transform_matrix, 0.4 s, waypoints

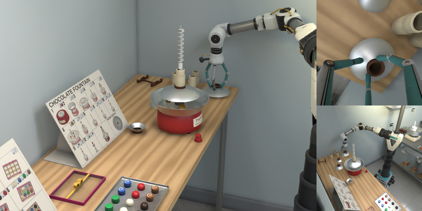R 400 -684 44, -3 -10 -99, -25 -96 10, 45, tips 0 -24 198, 28 12 199, -28 13 199. Base. Camera 596 1836 1078, 4 -91 -42, -100 -5 0
matrix: 0.967 -0.255 -0.028 0.400 -0.256 -0.961 -0.100 -0.684 -0.001 0.104 -0.995 0.044; gripper: 0.045; thumb: 0.000 -0.024 0.198; index: 0.028 0.012 0.199; middle: -0.028 0.013 0.199
base: 0.000 0.000 0.000

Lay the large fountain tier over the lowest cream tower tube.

matrix: 0.966 -0.255 -0.028 0.402 -0.257 -0.961 -0.099 -0.662 -0.001 0.103 -0.995 0.096; gripper: 0.030; index: 0.018 0.011 0.198; middle: -0.019 0.011 0.198
